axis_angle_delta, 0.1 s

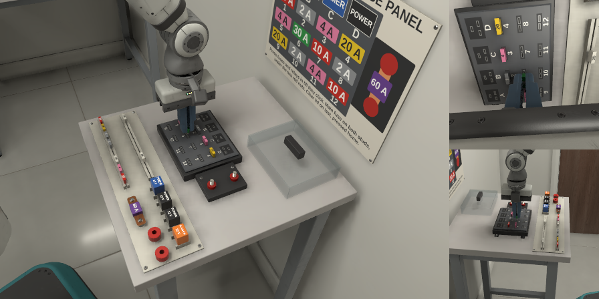R 548 -132 53, 0 0 -100, -95 33 0, 4. Camera 153 -598 626, 51 46 -73, 70 -71 5

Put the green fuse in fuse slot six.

position: 0.0 0.0 -0.2; gripper: 0.0
